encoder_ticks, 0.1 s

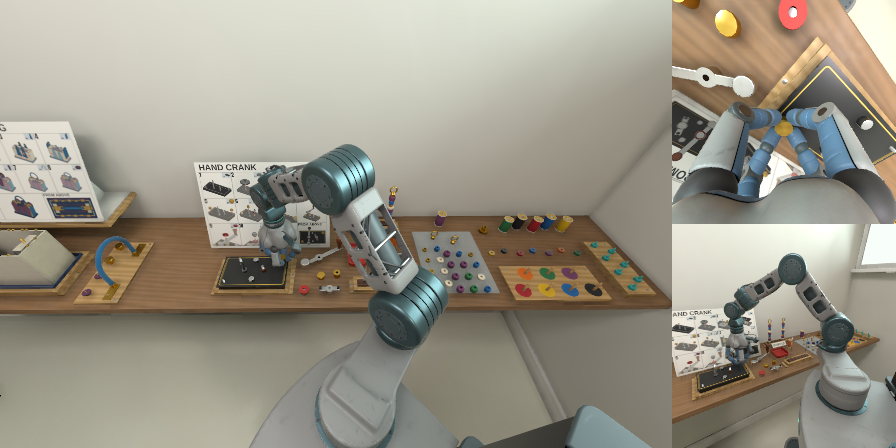R joints 79 -83 35 96 0 49 -40, 512 -134 52, 0 0 -100, 72 69 1, 17, tips 0 -18 156, 18 0 157, 0 18 157, -18 0 157. Torso joints 567. Base. Head -43 45. Camera -1 108 742, 52 -48 -71, -68 -73 0
2948,1106,2446,3137,2044,2607,1596,17,0,-18,156,18,0,157,0,18,157,-18,0,157,567,0,0,2048,1558,2560

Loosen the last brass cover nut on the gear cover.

2941,1108,2446,3133,2050,2615,1301,2,0,10,138,-24,0,123,0,-23,124,26,0,122,567,0,0,2048,1558,2560
